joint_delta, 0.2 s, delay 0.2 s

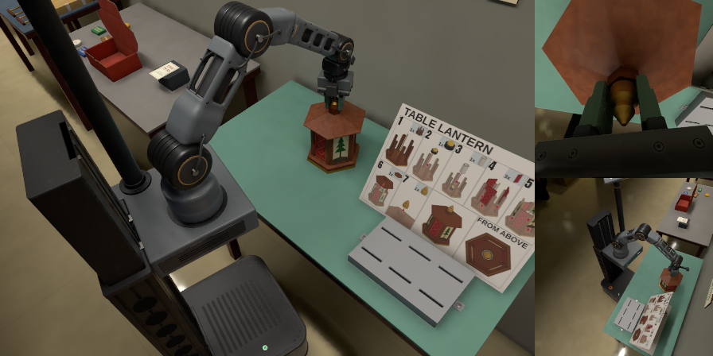R joints -11 41 86 0 54 152, 572 102 1004, 0 0 -100, 63 -78 0, 29. Torso joints 585. Base. Camera -14 -669 1754, 26 62 -74, 86 -49 -11

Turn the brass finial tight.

R501502503501495648490 B500500500
